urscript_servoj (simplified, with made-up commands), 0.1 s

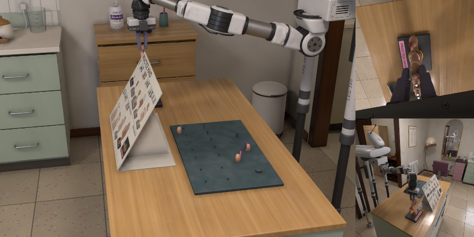R joints 7 105 90 49 -101 -100 36, 804 -354 233, 0 1 -100, -100 5 0, 16. Torso joints 668. Base. Camera 1308 1527 825, -30 -85 -43, -94 33 0
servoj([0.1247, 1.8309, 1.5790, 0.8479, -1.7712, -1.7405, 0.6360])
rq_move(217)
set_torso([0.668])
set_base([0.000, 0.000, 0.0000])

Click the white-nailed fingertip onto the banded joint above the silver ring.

servoj([0.1246, 1.8290, 1.5787, 0.8478, -1.7701, -1.7395, 0.6363])
rq_move(191)
set_base([0.000, 0.000, -0.0001])
